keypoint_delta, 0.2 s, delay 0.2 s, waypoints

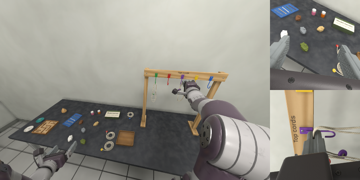R 330 266 539, 17 2 98, 19 98 -5, 2. L -408 557 282, -17 40 90, 98 -7 21, 94. Base. Head -10 31. Camera 808, 0 52 86, 100 0 0

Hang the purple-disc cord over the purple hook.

R493504533502502500499494501 L500500500 B500500500
